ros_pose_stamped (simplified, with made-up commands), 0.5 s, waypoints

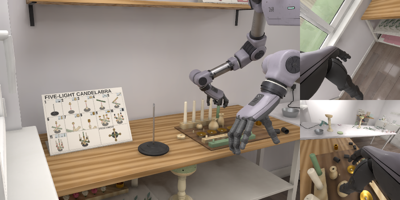R 82 -543 160, -19 -38 -91, -91 42 1, 72, tips 15 4 125, 24 90 126, 5 90 125, -11 40 66, -27 37 59. L 317 325 303, -15 16 -98, -99 4 16, 96, tips 15 12 123, 26 -105 124, 5 -106 125, -16 -106 122, -40 -102 103. Base. Camera 705 1005 618, -15 -95 -26, -99 15 0
right_pose: {position: {x: 0.0817, y: -0.5431, z: 0.1602}, orientation: {x: 0.524, y: -0.824, z: 0.113, w: 0.184}}
right_gripper: {position: 0.0717}
right_thumb: {thumb_x: 0.0151, thumb_y: 0.0036, thumb_z: 0.1245}
right_index: {index_x: 0.0244, index_y: 0.0901, index_z: 0.1257}
right_middle: {middle_x: 0.0050, middle_y: 0.0904, middle_z: 0.1252}
right_ring: {ring_x: -0.0113, ring_y: 0.0403, ring_z: 0.0660}
right_little: {little_x: -0.0270, little_y: 0.0374, little_z: 0.0590}
left_pose: {position: {x: 0.3167, y: 0.3255, z: 0.3032}, orientation: {x: -0.684, y: 0.721, z: 0.111, w: 0.003}}
left_gripper: {position: 0.0960}
left_thumb: {thumb_x: 0.0150, thumb_y: 0.0120, thumb_z: 0.1231}
left_index: {index_x: 0.0259, index_y: -0.1054, index_z: 0.1244}
left_middle: {middle_x: 0.0050, middle_y: -0.1062, middle_z: 0.1253}
left_ring: {ring_x: -0.0161, ring_y: -0.1063, ring_z: 0.1217}
left_little: {little_x: -0.0397, little_y: -0.1020, little_z: 0.1032}
base: {forward: 0.0000, left: 0.0000, turn_left: 0.000}

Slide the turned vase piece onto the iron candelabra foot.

right_pose: {position: {x: 0.0825, y: -0.5429, z: 0.1602}, orientation: {x: 0.524, y: -0.824, z: 0.113, w: 0.183}}
right_gripper: {position: 0.0722}
right_thumb: {thumb_x: 0.0151, thumb_y: 0.0027, thumb_z: 0.1242}
right_index: {index_x: 0.0246, index_y: 0.0903, index_z: 0.1257}
right_middle: {middle_x: 0.0050, middle_y: 0.0899, middle_z: 0.1254}
right_ring: {ring_x: -0.0113, ring_y: 0.0408, ring_z: 0.0663}
right_little: {little_x: -0.0270, little_y: 0.0374, little_z: 0.0586}
left_pose: {position: {x: 0.3175, y: 0.3258, z: 0.3035}, orientation: {x: -0.684, y: 0.721, z: 0.112, w: 0.003}}
base: {forward: -0.0066, left: -0.0058, turn_left: 0.022}
